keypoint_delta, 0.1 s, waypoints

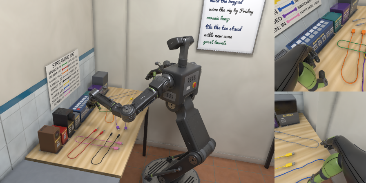R 150 847 2109, -40 88 -26, -51 2 86, 96, tips 15 -12 123, 21 106 124, 4 106 125, -13 107 122, -28 104 102. L -271 889 1604, 30 92 24, 72 -5 -69, 14, tips 18 -27 106, 18 -67 107, 6 -43 74, -10 -40 66, -21 -39 60. Base. Camera 1826, 2 42 91, 100 -4 0

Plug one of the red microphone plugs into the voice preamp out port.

R500500500500499499500499499t500500500r500500500l500500500 L504515473501498509500497507t500500500i500500500m500500500l500500500 B500500500
